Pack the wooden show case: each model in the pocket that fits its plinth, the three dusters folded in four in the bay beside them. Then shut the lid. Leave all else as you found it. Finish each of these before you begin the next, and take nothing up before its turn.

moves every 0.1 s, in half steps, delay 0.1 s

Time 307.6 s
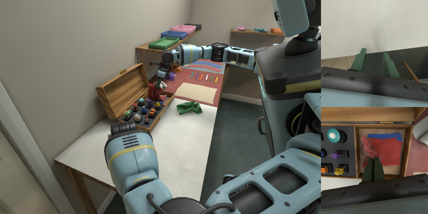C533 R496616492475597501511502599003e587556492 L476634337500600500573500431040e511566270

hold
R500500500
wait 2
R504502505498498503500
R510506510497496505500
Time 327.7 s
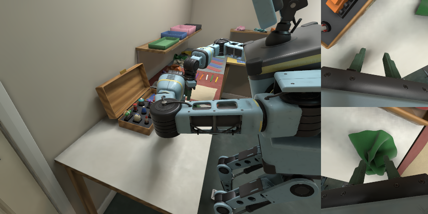C533 R547626479501600500480500598043e604556532 L520626428500600500597500524043e510571353

B497476500
B498481500
B499487500
B499494500
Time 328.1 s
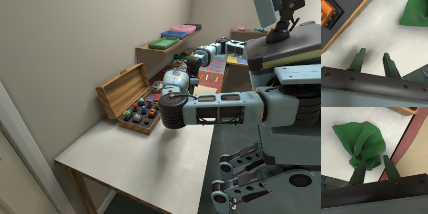C533 R551626488500600500480501598043e608556540 L525626437499600500597501524043e514571361

hold
hold
hold
hold
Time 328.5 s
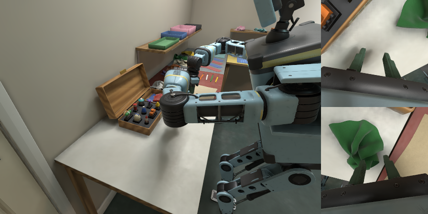C533 R552626488501600500480500598043e608556540 L525626437500600500597500524043e514571361

hold
hold
hold
R496514502500496500500
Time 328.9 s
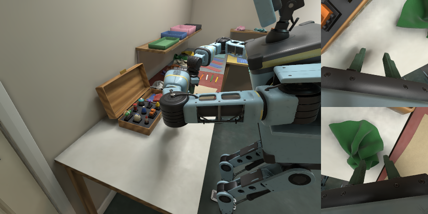C533 R552626488501600500480500598043e608556540 L525626437500600500597500524043e514571361

R489530505500494500500
R484546509502490501500
R481556509502488501500
R485558507
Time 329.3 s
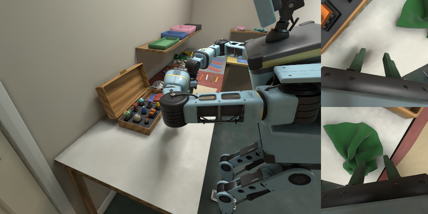C533 R549635490500600500474500596043e606560538 L525626437500600500597500524043e514571361

R493552503
R499538502499500502500
R500526500
R502514501
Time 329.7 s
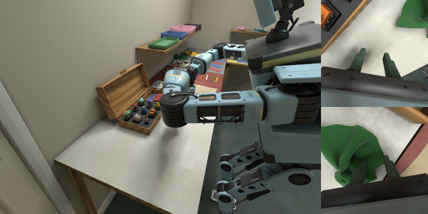C533 R548643490500600500473500596043e605564537 L525626437500600500597500524043e514571361

hold
hold
hold
R498506499
R498516499
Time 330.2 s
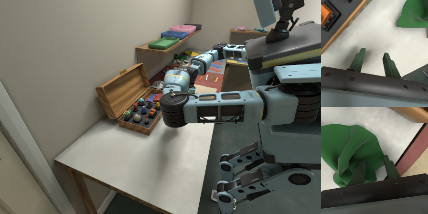C533 R548644490500600500473500596043e605565537 L525626437500600500597500524043e514571361

R500522500
R500520500
R500516500
R500514500
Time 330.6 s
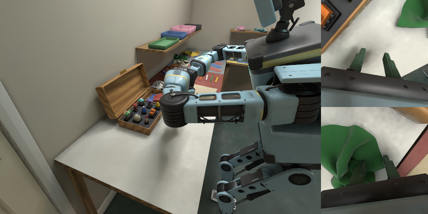C533 R548647490500600499472501596042e605566537 L525626437499600500597501524043e514571361

R500510500503500500490
R500508500503500500490
R500508500502500501490
R502506504502500501490
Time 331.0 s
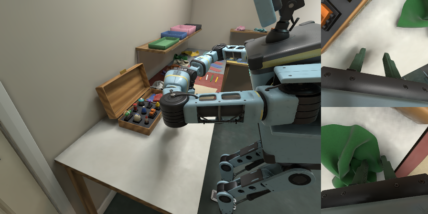C533 R548647490500600499472501596033e604566537 L525626437500600500597500524043e514571361

R501506506502500501490
R499506504503500500490
R500508503503500500490
R500508503502500501492
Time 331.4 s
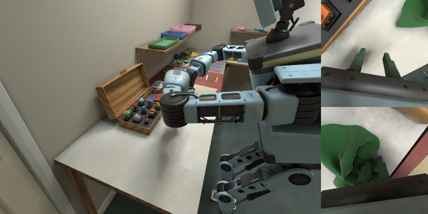C533 R548647490501600500472500596014e604566537 L525626437500600500597500524043e514571361

R500506503502500501493
hold
R500508503502500501495
hold
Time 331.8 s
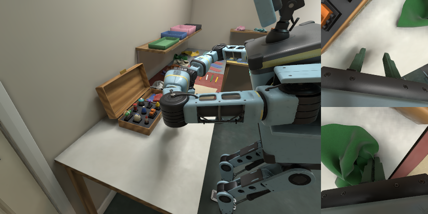C533 R548647490500600500472500596002e604566537 L525626437500600500597500524043e514571361

hold
R502508504501500498500
hold
hold
R500506503
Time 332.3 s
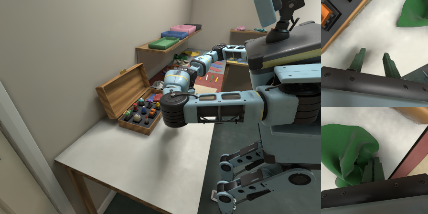C533 R548647490500600500472500596002e604566537 L525626437500600500597500524043e514571361

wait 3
R502504504500498500500 L505502513
R503498507500494500500 L514504529
R503492510502488501500 L524506546
R505486511502486501500 L530508555
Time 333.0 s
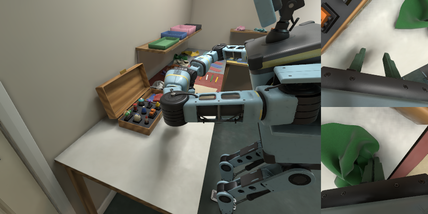C533 R548646491500600500469500595002e605566537 L527626441500600500597500524043e515572367

R505482511500484500500 L532508559
R506480512500482500500 L531510561
R506480516500476500500 L527514556
R506482519500470500500 L523518548
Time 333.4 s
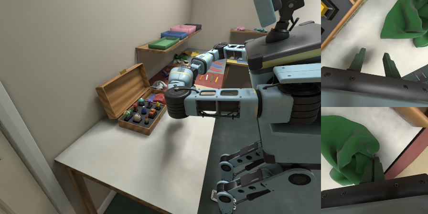C533 R549642493500600501457499590002e608563539 L533628454500600500597500524043e520573380

R509486519500466500500 L517522539
R509488519500464500500 L514524532501500498500
R507490517500468500500 L512524525
R506490516500474500500 L510520521e512502521
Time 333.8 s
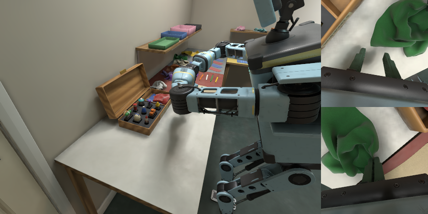C533 R551639497500600500436500577002e612561541 L537633462500600500597500524043e525576387

R504492512500480500500 L506514516
R503496510500486500500e503488502 L505508511
R502498504500492500500e503492502
Re502498501
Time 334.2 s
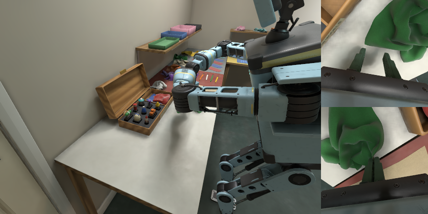C533 R552638500500600500426500567002e613560541 L538636465500600500597500524043e526576389

hold
L499500502
hold
L499502502
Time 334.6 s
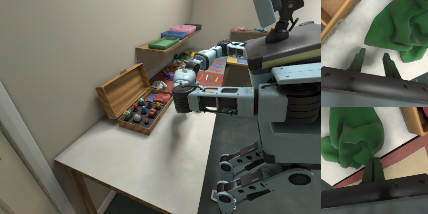C533 R552638500500600500426500567002e613560541 L538636465500600500597500524043e526576389

L497506505500506500500
L495512511500512500500
L491518516500520500500
L489524519500522500500
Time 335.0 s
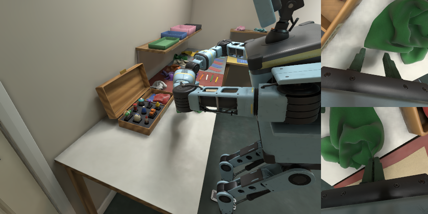C533 R552638500500600500426500567002e613560541 L537638467500600500599500516043e528576391

L491526516502518501500
L495526511502510501500
L495522504
L498516503
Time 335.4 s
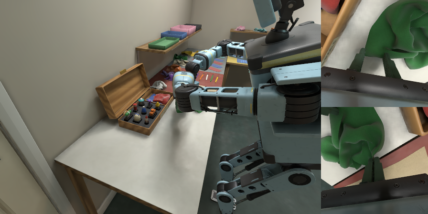C533 R552638500500600500426500567002e613560541 L536643470500600500600500507043e530579393

L499508502
hold
hold
L501506498
L501516498497500500500
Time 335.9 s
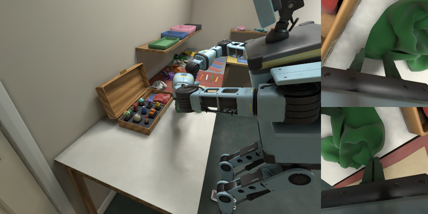C533 R552638500500600500426500567002e613560541 L535644470500600501600500507043e530579393

L501522498
L503520500
L500514500
L498514499500500500497
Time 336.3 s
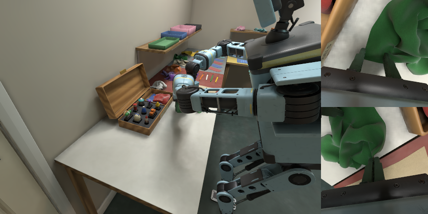C533 R552638500500600500426500567002e613560541 L536647470500600500600500507043e532580394

L498512499500500500490
L500510500500500500490
R499500502 L500508497500500500490
L500508497500500500490
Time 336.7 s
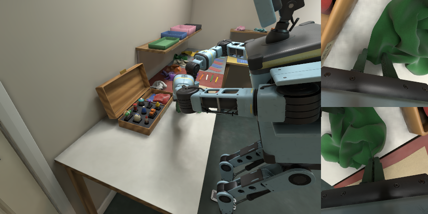C533 R552638500500600500426500567002e613560541 L536647470500600500600500507031e531581394

L498506499498500499490
L498506499498500499490
L498508499500500500493
L500508500500500500493
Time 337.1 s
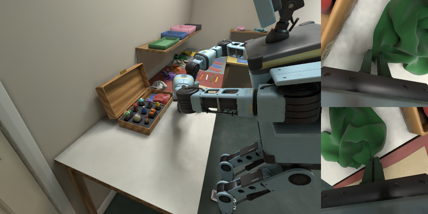C533 R552638500500600500426500567002e613560541 L536647470500600500600500507008e531581394

hold
L497506498
hold
L497508498
hold
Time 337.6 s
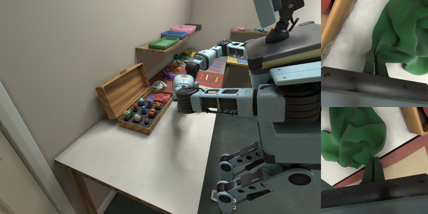C533 R552638500500600500426500567002e613560541 L536647470500600500600500507005e531581394

hold
hold
hold
hold
hold
hold
hold
hold
L497508498499500502500
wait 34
L497502498
L497496498
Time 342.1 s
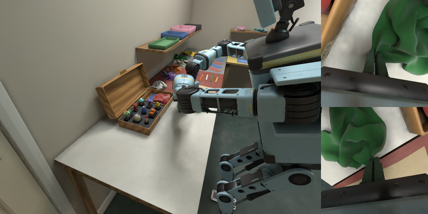C533 R552638500500600500426500567002e613560541 L536647470500600500600500507004e531581394

L498486499500500500495
L500480500
L500484500
hold
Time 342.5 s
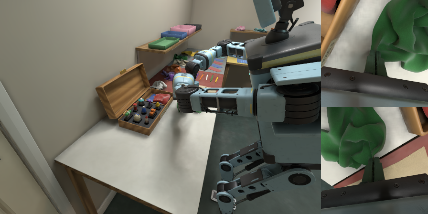C533 R552638500500600500426500567002e613560541 L536644469500600500600500507002e530579393

hold
hold
hold
hold
R500492497500496500500 L499488492500504500500
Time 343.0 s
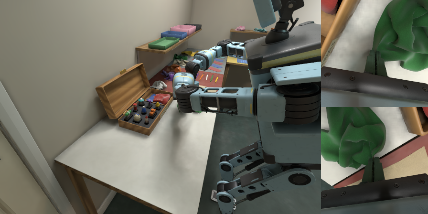C533 R552638500500600500426500567002e613560541 L536644469500600500600500507002e530579393

R497480493500492500500 L498474482500510500500
R495464487500488500500 L495458469500514500500
R492454480500486500500 L493446461498518499500
R490450479500486500500 L491440457498518499500
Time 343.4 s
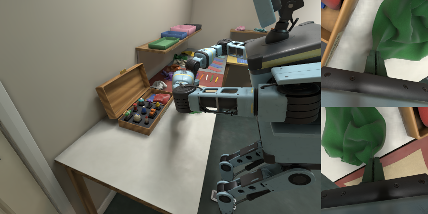C533 R551631497500600500421500561002e612557541 L535635464500600500600500497002e525576387

R490452476498486499500 L490440459500518500500e469466461
R490452473498484499500 L488444458500520500500e471464461
R488450472500482500500 L487442456498522499500
R488450472500484500500 L487442456498520499500
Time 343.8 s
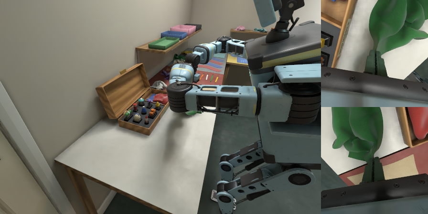C533 R548620492500600500414500552002e608553540 L532623454499600500598501482002e519568379

R487452469500486500500 L485442458500518497500
R486450468500488500500 L485442458498516499500
R487450466500486500500e473470486 L485444458500516500500
R487448466500486500500 L485442458500516500500
